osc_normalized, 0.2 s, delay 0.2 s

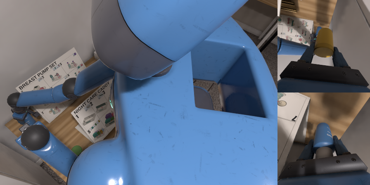R 672 -141 89, 21 0 -98, 0 100 0, 60. L 449 37 387, 51 -28 -81, 50 87 2, 57. Base. Camera 60 258 1131, -3 -55 -83, -99 -10 10

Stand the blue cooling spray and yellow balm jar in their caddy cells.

[-0.005, 0.005, 0.110, 0.000, 0.000, 0.000, -0.14, 0.000, 0.000, 0.000, 0.000, 0.000, 0.000, -0.08, 0.000, 0.000, 0.000]
